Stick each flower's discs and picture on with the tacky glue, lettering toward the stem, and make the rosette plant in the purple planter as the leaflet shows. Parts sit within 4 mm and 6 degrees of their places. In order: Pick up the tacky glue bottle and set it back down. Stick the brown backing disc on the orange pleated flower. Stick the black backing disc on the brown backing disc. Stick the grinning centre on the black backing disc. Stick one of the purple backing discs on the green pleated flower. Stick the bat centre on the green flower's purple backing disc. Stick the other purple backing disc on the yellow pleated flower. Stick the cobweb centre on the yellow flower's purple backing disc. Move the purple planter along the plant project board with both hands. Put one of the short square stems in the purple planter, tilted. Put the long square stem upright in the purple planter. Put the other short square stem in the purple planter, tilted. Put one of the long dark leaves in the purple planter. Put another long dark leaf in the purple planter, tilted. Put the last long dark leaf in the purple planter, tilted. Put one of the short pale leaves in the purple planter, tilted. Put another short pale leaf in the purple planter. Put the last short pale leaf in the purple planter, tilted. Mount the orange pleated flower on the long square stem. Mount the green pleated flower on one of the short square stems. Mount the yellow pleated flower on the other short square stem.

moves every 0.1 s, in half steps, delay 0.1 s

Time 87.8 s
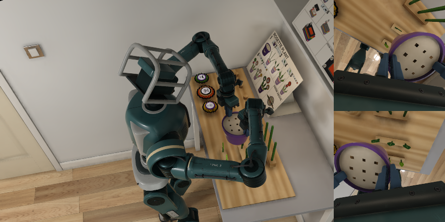C550 R555832488494599510550512414007e547778408 L540833518507599490550488414007e513784595

R472514564e511500560 L473516570e435512556
R475518565e509500561 L475520569e430512552
R475522565e508508563 L476524571e426516548
R477526564e504512561 L479530567e430518543
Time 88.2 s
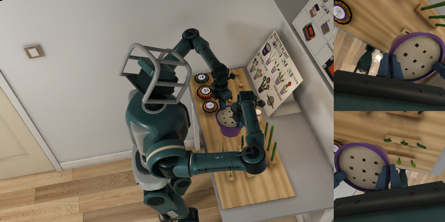C550 R550836502494599510550512414007e550778421 L534837532507599490550488414007e500787606

R479530560e502514560 L481534564e432518538
R482538557 L484540560e430520534
R483544554 L487546557e437518526
R485552546 L489554548
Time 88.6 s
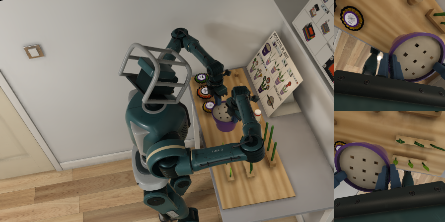C550 R546843514494599510550512414007e551781434 L530844545507599490550488414007e486791614

R488558538 L492560540
R491566527 L495566530
R494566519 L499566521
R494570510 L498570510
